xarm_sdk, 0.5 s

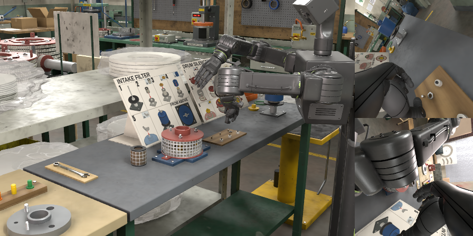R 491 -126 232, 53 -8 -84, 16 99 0, 72, tips 13 -3 104, 18 82 105, 4 81 105, -11 82 102, -23 82 89. L 375 -189 52, 18 -9 -98, 46 89 0, 12, tips 14 -22 91, 14 -57 92, 5 -37 62, -8 -34 56, -18 -33 50. Base. Camera 388 1690 614, 11 -95 -28, -99 -12 1
right.set_servo_cartesian([491.0, -125.8, 231.6, -180.0, 32.7, 171.1])
right.set_gripper_position(764)
right.move_thumb(12.8, -3.4, 104.3)
right.move_index(17.6, 82.1, 104.9)
right.move_middle(3.8, 81.2, 105.4)
right.move_ring(-10.5, 81.8, 102.1)
right.move_little(-23.4, 82.2, 88.8)
left.set_servo_cartesian([375.2, -188.9, 51.5, 179.9, 11.9, 152.8])
left.set_gripper_position(131)
left.move_thumb(14.5, -22.0, 90.6)
left.move_index(14.3, -57.5, 91.6)
left.move_middle(5.4, -36.7, 62.1)
left.move_ring(-8.0, -34.0, 55.7)
left.move_little(-18.2, -32.7, 50.2)
base.move(0.0, 0.0, 0.0)

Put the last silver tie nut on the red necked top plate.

right.set_servo_cartesian([491.1, -125.9, 231.5, -180.0, 32.7, 171.1])
right.set_gripper_position(761)
right.move_thumb(12.6, -3.9, 104.2)
right.move_index(17.6, 82.2, 104.3)
right.move_middle(3.7, 81.8, 105.1)
right.move_ring(-10.4, 81.3, 102.0)
right.move_little(-23.4, 82.4, 89.0)
left.set_servo_cartesian([375.7, -188.1, 14.4, 180.0, 11.9, 152.9])
left.set_gripper_position(129)
left.move_thumb(14.5, -21.8, 90.6)
left.move_index(14.4, -56.8, 91.5)
left.move_middle(5.4, -36.7, 62.2)
left.move_little(-18.1, -32.8, 49.7)
